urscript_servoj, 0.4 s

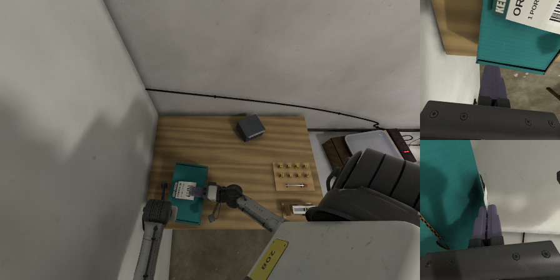R joints -24 -6 -1 86 -74 34 -34, 331 -93 141, 82 54 -21, 17 12 98, 0. L joints 15 15 -57 96 19 -92 -1, 351 45 170, 3 2 -100, -83 -55 -4, 0. Torso joints 673. Base. Head -49 66. Camera 199 -44 979, 27 -31 -91, -75 -66 0
servoj([-0.4173, -0.1040, -0.0094, 1.4938, -1.2987, 0.5952, -0.5871]) # right
rq_move(254) # right
servoj([0.2680, 0.2591, -0.9872, 1.6740, 0.3266, -1.6047, -0.0125]) # left
rq_move(255) # left
set_torso([0.673])
set_base([0.000, 0.000, 0.0000])
set_head([-0.8508, 1.1513])

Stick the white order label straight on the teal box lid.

servoj([-0.3803, -0.1246, 0.0483, 1.3628, -1.2248, 0.6712, -0.7149]) # right
rq_move(255) # right
servoj([0.3647, 0.0619, -1.0109, 1.3546, 0.3000, -1.5043, -0.0338]) # left
